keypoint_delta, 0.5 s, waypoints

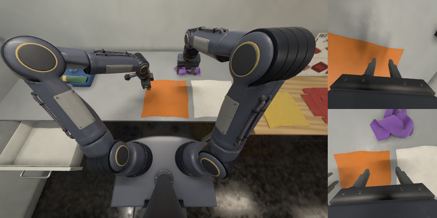R 127 486 497, 0 98 17, 100 0 0, 76. L -100 561 456, 4 97 24, -16 -23 96, 36. Base. Head 0 63. Camera 1488, 0 89 45, 100 0 0

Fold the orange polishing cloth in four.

R500500500 L470477481501520451483494437 B500500500
